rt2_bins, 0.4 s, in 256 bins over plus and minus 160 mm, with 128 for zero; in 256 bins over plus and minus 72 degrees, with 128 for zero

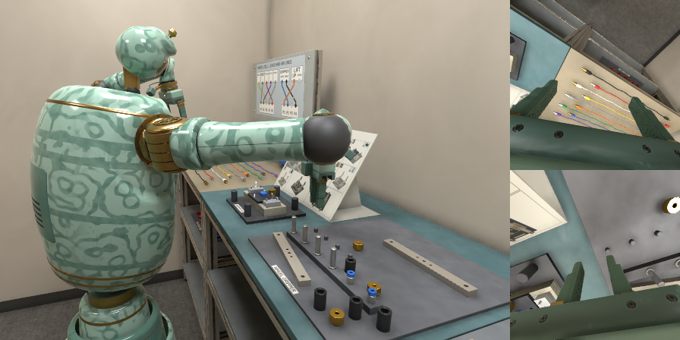R 476 -327 90, -1 -1 -100, -46 -89 1, 35. L 378 298 273, 21 0 -98, 0 100 -1, 110. Base. Camera -214 -864 388, 63 74 -24, 76 -65 0

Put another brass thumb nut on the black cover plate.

0 120 76 125 128 128 156 173 128 128 128 128 128 128 0 128 128 128
